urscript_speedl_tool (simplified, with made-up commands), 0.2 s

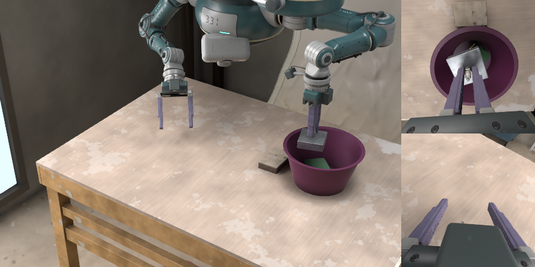R -81 1015 1671, 5 65 -76, -100 0 -6, 80. L 301 909 1462, 2 100 1, 55 -2 83, 14. Camera 1074, 0 53 85, 100 1 0

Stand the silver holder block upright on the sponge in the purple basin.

right: speedl(in_tool([0.000, 0.000, 0.000, 0.00, 0.00, 0.00]), a=5)
right: rq_move(0)
left: speedl(in_tool([-0.063, 0.051, 0.174, 0.06, 0.06, -1.35]), a=5)
left: rq_move(255)
